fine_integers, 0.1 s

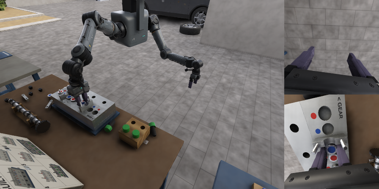R 400 -775 981, 0 -1 -100, 15 -99 1, 29. L 615 183 732, 0 0 -100, 0 100 0, 94. Base. Camera 1057 -1025 1526, -53 59 -61, 74 67 1
39955,-77506,98115,31270,2368,3,2940,61496,18311,73213,1,31414,1,9400,0,0,0

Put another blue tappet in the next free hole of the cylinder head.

39857,-77488,96915,31261,2379,2,0,61477,18307,73204,1,31416,0,9400,1,-7,-3
